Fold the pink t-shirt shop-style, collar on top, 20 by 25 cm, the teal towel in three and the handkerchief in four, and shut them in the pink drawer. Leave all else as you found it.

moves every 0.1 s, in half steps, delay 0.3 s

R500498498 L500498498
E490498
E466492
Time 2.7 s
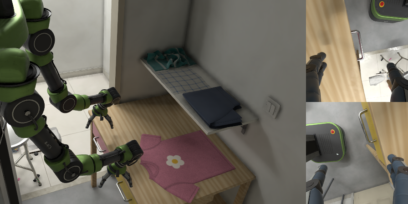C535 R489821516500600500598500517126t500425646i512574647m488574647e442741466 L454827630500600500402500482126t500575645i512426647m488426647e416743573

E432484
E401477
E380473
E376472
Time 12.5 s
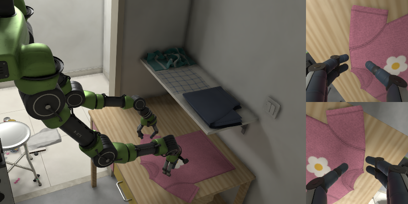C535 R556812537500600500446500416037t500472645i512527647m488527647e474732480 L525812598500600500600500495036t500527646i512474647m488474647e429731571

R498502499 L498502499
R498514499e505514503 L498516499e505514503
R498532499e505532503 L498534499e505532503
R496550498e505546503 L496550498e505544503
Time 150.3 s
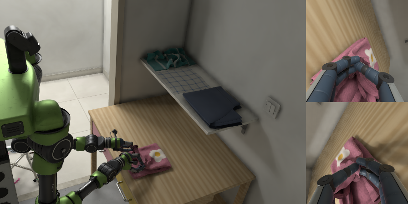C535 R520825555575553539494563423000t500495641i512507645m488507644e424800451 L504826586575553538564428474000t500502641i512498644m488494645e365800558

R485514486504498488500 L480514494506500492500
R487512486501500489500 L480512494506502492500
R486512488502500492500 L480512494505502494500
R488510489502500492500 L485510494505500494500
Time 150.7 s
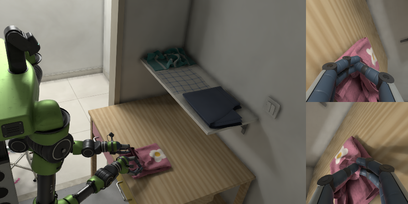C535 R517829553578547541500565424000t500495641i512507645m488507644e422800449 L501829585579547541559425470000t500501641i512498644m488494645e362799558

R490506493 L490506497503500495500
L495502497
hold
hold
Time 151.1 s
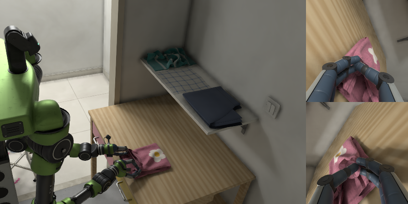C535 R515831551581542541504566425000t500495641i512507645m488507644e421799446 L498831584581542542556424467000t500501641i512498644m488494645e360799557

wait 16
R497500496 L496500500
R494500495 L492500498
R493500492 L489502499
R491500491 L488502496
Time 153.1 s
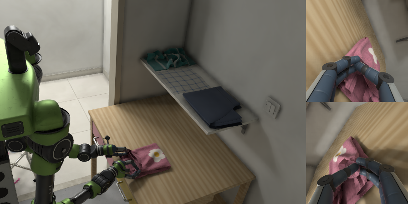C535 R514831550581541541505566425000t500495641i512507645m488507644e421799446 L497831584581540542555423467000t500501641i512498644m488494645e360799557

L490502497
R494500495t500513494i500488494m500488495 L492500498t500486492
R495500497t500510496i500491496m500491496 L494498499t500491495i500507496m500511495
R495500497t500508497i500492496m500492497 L494498499t500503501i500497500m500501499
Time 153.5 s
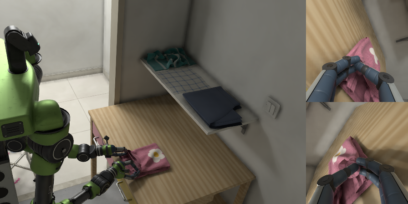C535 R514831549581541541505566425000t500495641i512507645m488507644e420799445 L496832583581540542555423467000t500501641i512498644m488494645e358798557

R495498497t500504499i500495498m500495498 Lt500511504i500490503m500494501
Rt500497502i500501500m500501500 L496498498t500513504i500491502m500492501
Rt500492503i500505501m500504501 Lt500513504m500492501
Rt500491503i500505501m500505502 Lt500505501m500496501
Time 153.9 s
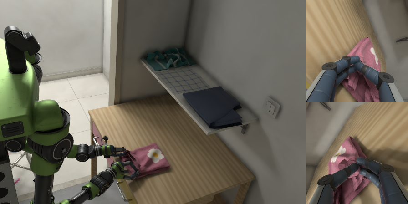C535 R513832548581541541505566425000t500495642i512507645m488508645e420799444 L495832583581540542555423467000t500502642i512496644m488494645e357798557

Rt500492503i500505501m500505502 Lt500501500m500499500
Rt500494501i500504500m500505501 Lt500501499i500497500m500498500
Rt500497500i500503500m500503500 Lt500501500
R499498497 L498498499
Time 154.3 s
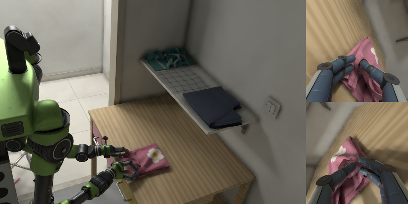C535 R512831548581541542505566425006t500488645i512511646m488511646e419799444 L494831583581540542555423467011t500516646i512488646m488486646e357798557

hold
R498498499t500498500i500502500m500502500 Lt500503500i500497500m500497500
R498496499i500502500 L498498499
R496496498t500496500i500504500m500504500 L496498498t500504500i500496500m500496500
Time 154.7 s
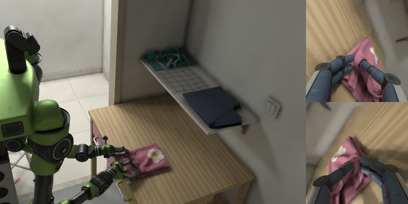C535 R512831548581541541505566425015t500483645i512515646m488515647e419799444 L494831583581540542555423467014t500516646i512485646m488485646e357798557

L496496500i500497500m500496500
R495498497i500503500m500503500 L494496499t500502500i500497500m500496500
R493496496 L492496498m500496501
R492496494t500499500i500502500m500502500 L491496495t500502500
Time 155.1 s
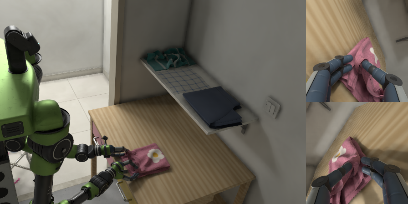C535 R512831548581541541505566425021t500480645i512518646m488518647e419799444 L494831583581540542555423467020t500520646i512482646m488482646e357798557

R488496492i500501500 L487496495t500501500i500499500m500499500
R486496488t500499500i500501500 L483496494t500501500
R482494486t500499500 L479494493t500501500
R479494485t500499500i500501500m500501500 L475494492i500498500m500499500
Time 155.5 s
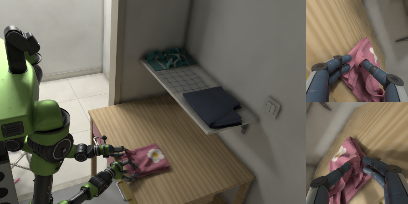C535 R511831547581541542505566425025t500479645i512521647m488520647e419798443 L493831583581540542555423467025t500522646i512480646m488478647e356798557

R475494483t500499500 L471494492t500501500
R474494480t500499500i500501500m500501500 L469494491t500501500
R473492479i500501500 L467492490
R469494477t500499500i500501500m500501500 L466494487t500501500i500499500m500499500
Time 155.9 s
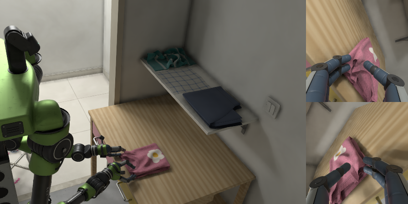C535 R508830545581541541505566425027t500477646i512521647m488521647e417797440 L489830581581540542555423467027t500523646i512479646m488478647e352797557

R467494476i500501500 L462494487
R469494477 L463494488
R479494485 L475494492
L488496496
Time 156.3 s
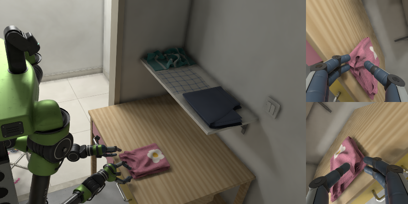C535 R503829541581541542505566425029t500476646i512522647m488522647e415796434 L483829579581541542555423467029t500524646i512477646m488478647e346795558

hold
hold
hold
hold
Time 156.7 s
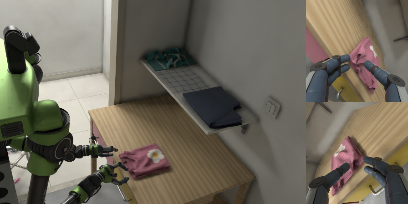C535 R499828538581541542505566425030t500476646i512523647m488523647e414794430 L479828578581540542555423467030t500524646i512477646m488477647e342793559

hold
L499502497
hold
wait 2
L500498500
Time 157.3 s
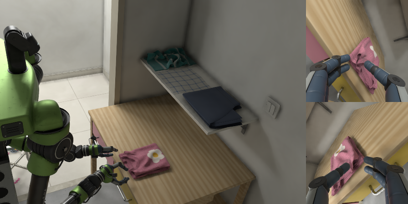C535 R499828538581541542505566425030t500476646i512523647m488523647e414794430 L479828578581540542555423467030t500524646i512477646m488477647e342793559

R500496500 L500494500
R500488500e497488501 L500486500e500488500
R500478500e498476499 L500478500e500478500
R498468499e500466500 L500470500e502466501
R498460499e500458500 L500462500e500458500
R498450499e498452499 L498450499e500452500
